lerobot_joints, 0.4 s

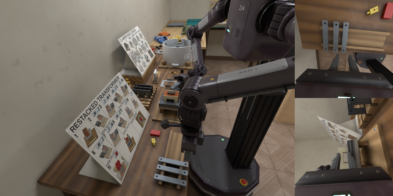R joints 35 47 -114 103 58 6 -47, 395 -28 116, 72 70 -2, -1 -3 -100, 22. L joints 94 75 -122 106 -63 -6 -77, 391 384 91, 0 0 -100, -28 -96 0, 28. Torso joints 788. Base. Camera 514 775 629, 3 -82 -57, -100 0 -6
{"right_j1.pos": 35.4, "right_j2.pos": 46.5, "right_j3.pos": -114.3, "right_j4.pos": 102.6, "right_j5.pos": 58.3, "right_j6.pos": 5.5, "right_j7.pos": -47.3, "right_grip.pos": 20, "left_j1.pos": 94.5, "left_j2.pos": 74.7, "left_j3.pos": -121.7, "left_j4.pos": 105.6, "left_j5.pos": -63.0, "left_j6.pos": -5.9, "left_j7.pos": -77.2, "left_grip.pos": 26, "t1.pos": 787.9, "forward.pos": 0.0, "left.pos": 0.0, "turn_left.pos": 0.0}

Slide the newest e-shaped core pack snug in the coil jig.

{"right_j1.pos": 40.2, "right_j2.pos": 56.4, "right_j3.pos": -118.0, "right_j4.pos": 111.1, "right_j5.pos": 55.6, "right_j6.pos": 5.4, "right_j7.pos": -48.6, "right_grip.pos": 20, "left_j1.pos": 90.7, "left_j2.pos": 72.4, "left_j3.pos": -122.9, "left_j4.pos": 102.8, "left_j5.pos": -58.2, "left_j6.pos": -6.5, "left_j7.pos": -77.8, "left_grip.pos": 26, "t1.pos": 786.6, "forward.pos": 0.1, "left.pos": 0.1, "turn_left.pos": 0.0}
